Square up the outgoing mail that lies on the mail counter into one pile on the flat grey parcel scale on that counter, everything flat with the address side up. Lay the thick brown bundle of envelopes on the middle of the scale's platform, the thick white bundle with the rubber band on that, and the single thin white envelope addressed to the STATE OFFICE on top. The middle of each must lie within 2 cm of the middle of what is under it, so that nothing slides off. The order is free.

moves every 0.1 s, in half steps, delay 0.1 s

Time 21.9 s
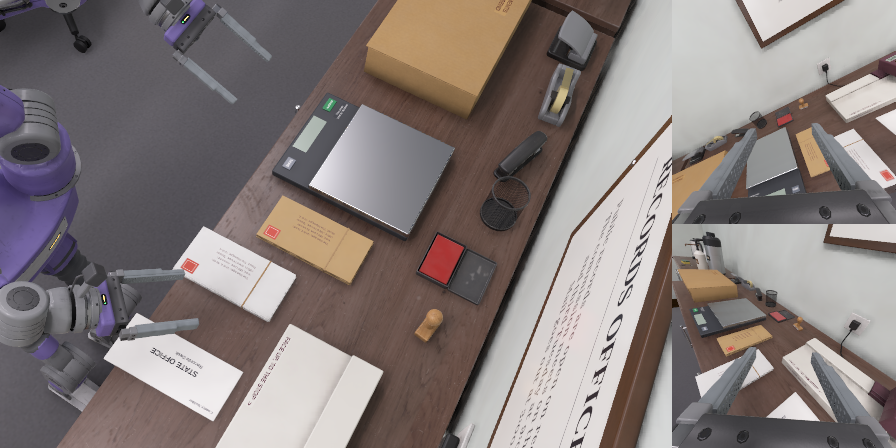C561 R464757354587539530535494407080e321699377 L483718435579546460443533425080e336708433

hold
R500506500 L500506500
R497520501e500518500 L500520500e499516502
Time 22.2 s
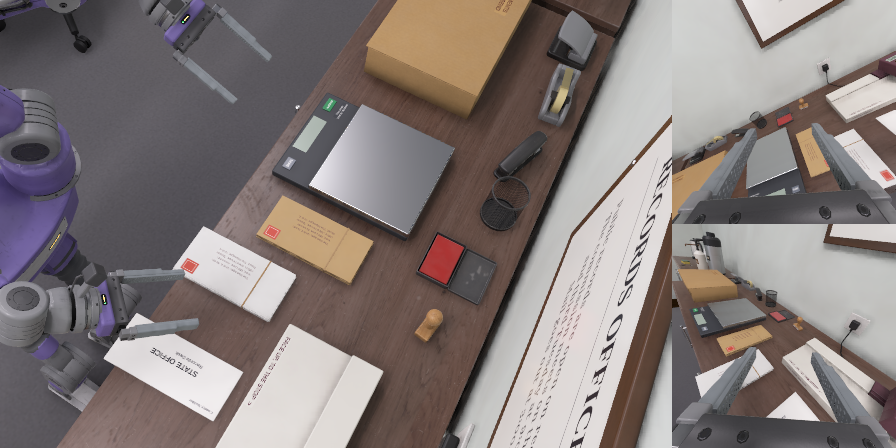C561 R464757354587539530535494407080e321699377 L483719435579546460443533425080e336708433

R497536501e497536501 L498534499e499534502
R497546501e500546500 L497546501e499542504
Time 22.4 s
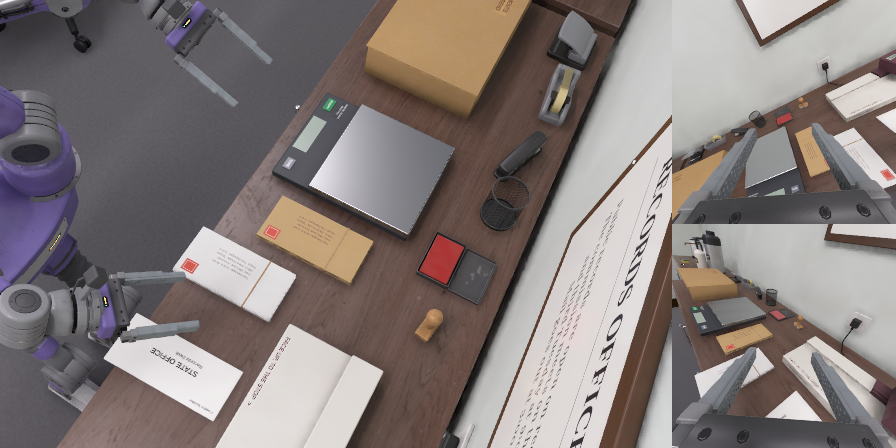C561 R464762354587540530535494407080e321703377 L484723435579546460443533425080e336712433

R499548502e505542497 L497550501e497540503
R503546499e503540499 L503546499e499538502
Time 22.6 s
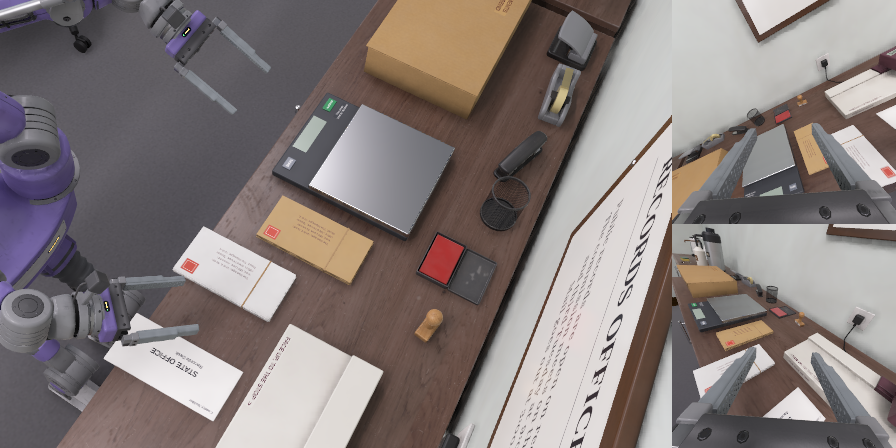C561 R463767354587539530535493407080e321708377 L483728435579546460443533425080e336716434

R503542497e503538499 L503542499e499538502
R500538500e500538500 L500538500e502536501
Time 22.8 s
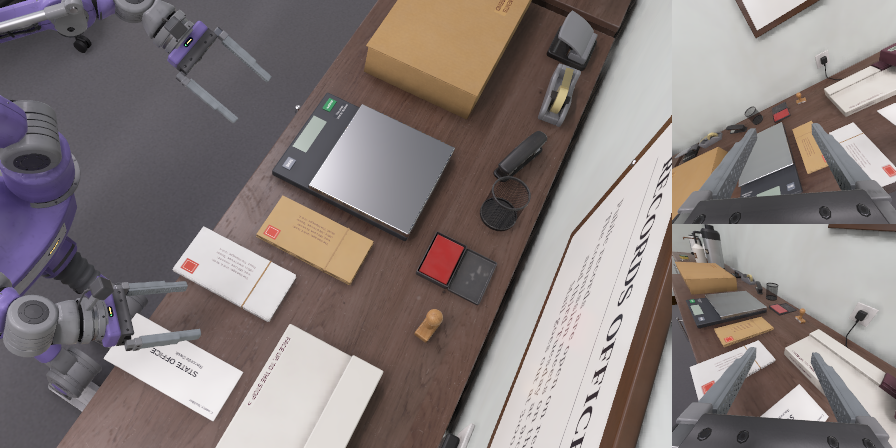C561 R464770354587540530535494407080e321710377 L484732435579546460443533425080e336718434

R499536502e500538500 L499536502e502536501
R502538501e500538500 L500538500e502536501
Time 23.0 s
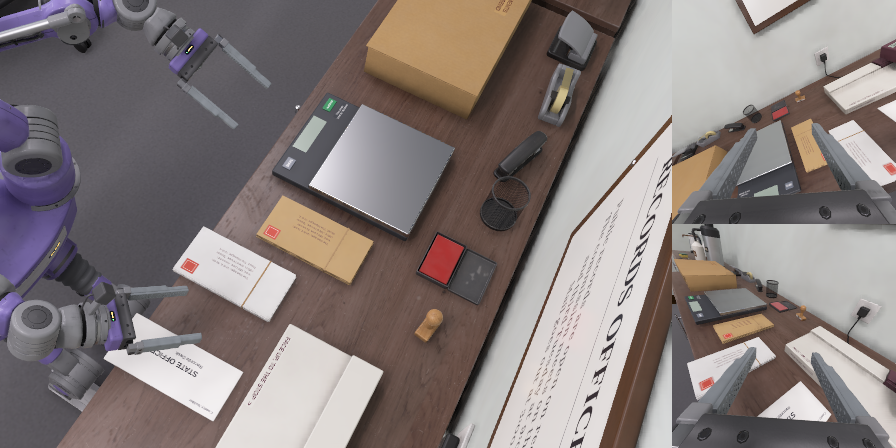C561 R464775354587539530535493407080e321716377 L483737435579546460443533425080e336724434

R503538499e500538500 L503538499e501538498
R501528498e495540503 L501528498e503538497
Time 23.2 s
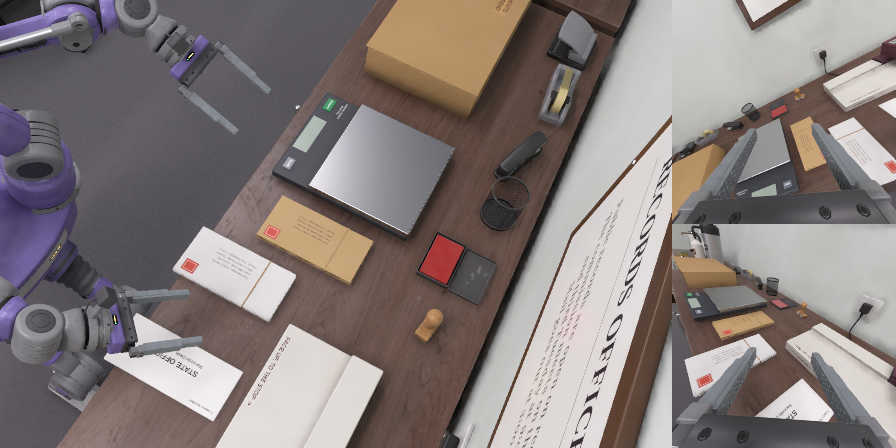C561 R464780354587539530535494407080e321720377 L484741435579546460443533425080e336728434

R498512499e495526503 L500512500e503524497
hold
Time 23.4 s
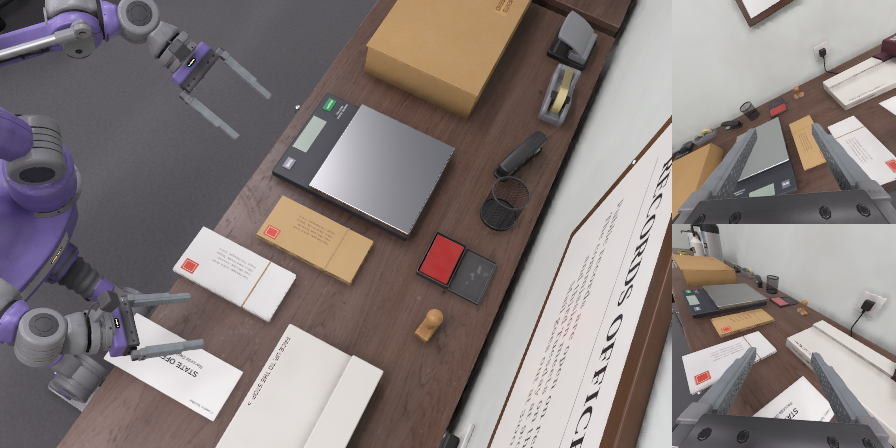C561 R464781354587539530535494407080e321724377 L483743435579546460443533425080e336732434

hold
hold
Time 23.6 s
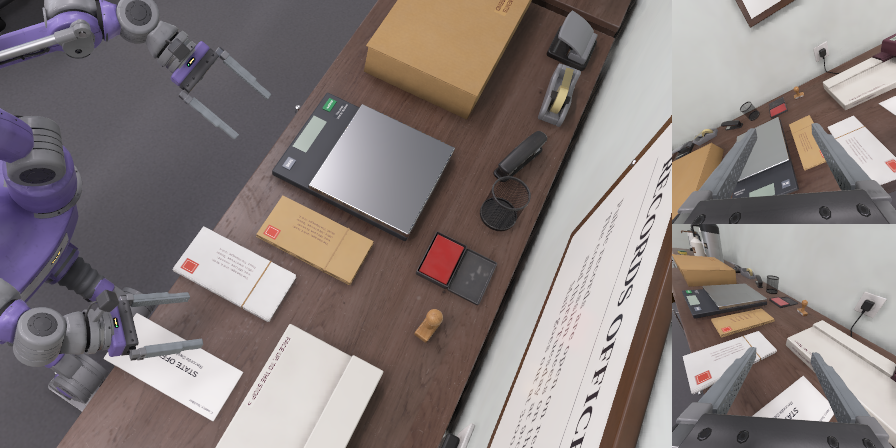C561 R464781354587539530535494407080e321723377 L484743435579546460443533425080e336731434

hold
L513514492507504498500
